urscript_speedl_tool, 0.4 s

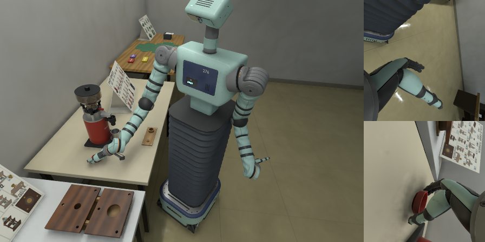R -452 898 756, -47 71 53, -74 1 -67, 70, tips 13 -2 104, 17 80 106, 4 81 105. L 545 893 787, 88 -7 46, 22 -82 -53, 81, tips 13 10 103, 18 -89 104, 3 -90 105. Base. Camera 1633, 3 62 79, 100 -5 0

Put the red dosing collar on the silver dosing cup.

speedl(in_tool([0.000, 0.000, 0.000, 0.00, 0.00, 0.00]), a=5) # right
rq_move(66) # right
set_thumb([0.000, 0.012, 0.000]) # right
set_index([0.000, -0.010, 0.000]) # right
set_middle([0.000, -0.012, 0.000]) # right
speedl(in_tool([0.000, 0.000, 0.000, 0.00, 0.00, 0.00]), a=5) # left
rq_move(0) # left
set_thumb([0.000, 0.000, 0.000]) # left
set_index([0.000, 0.000, 0.000]) # left
set_middle([0.000, 0.000, 0.000]) # left
set_base([0.000, 0.000, 0.000])
